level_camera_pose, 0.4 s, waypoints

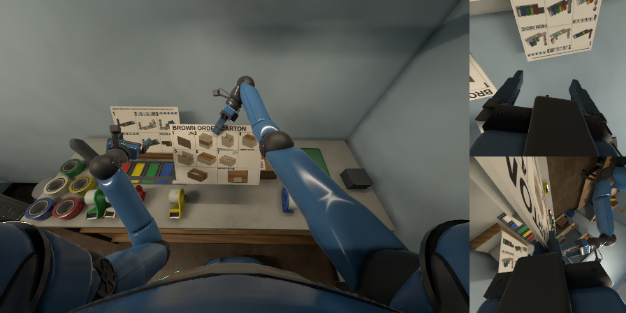R -85 483 526, -58 69 -43, -2 -54 -84, 7. L -422 476 462, -17 40 90, -93 -36 -2, 94. Base. Head 0 52. Camera 904, 0 79 61, 100 0 0
R479621381442569457498446416007 L395619366483540590407464498094 B500500500 E500500

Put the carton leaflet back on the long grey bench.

R479621381442569457498446416000 L394619366 B484427503
